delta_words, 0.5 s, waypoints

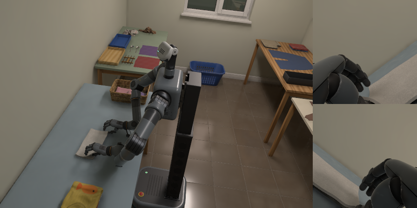R -251 1256 1421, -63 77 12, -76 -64 12, 28, tips 17 25 124, 26 69 124, 6 69 125, -14 68 121. L -323 1256 1190, -64 77 10, 76 64 -11, 28, tips 17 -25 124, 26 -69 125, 6 -69 124, -15 -69 121. Base. Camera 2098, 5 57 82, 100 -9 0

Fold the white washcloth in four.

R right 55 up 61 near 4 tipnear 1 ccw 14 tipright 9 close 1t500500500i500500500m500500500r500500500 L right 56 up 59 near 13 tipnear 3 cw 14 tipright 9 close 1t500500500i501500500m500499500r500500500 B500500500
